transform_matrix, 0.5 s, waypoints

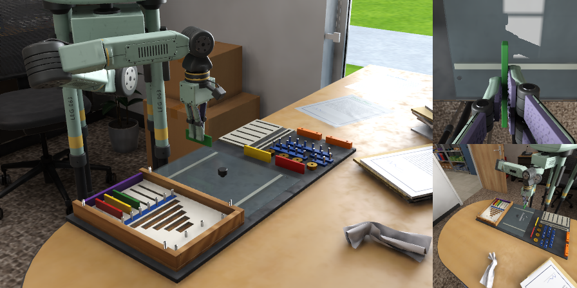R 457 208 111, 0 -1 -100, 62 -78 1, 5. Base. Camera 1732 -3 668, -89 18 -42, 21 98 -1
matrix: 0.784 0.620 0.003 0.457 0.620 -0.784 -0.008 0.208 -0.002 0.009 -1.000 0.111; gripper: 0.005
base: 0.000 0.000 0.000

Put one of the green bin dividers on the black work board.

matrix: 0.785 0.620 -0.001 0.374 0.620 -0.785 0.000 0.301 -0.001 0.000 -1.000 0.086; gripper: 0.000
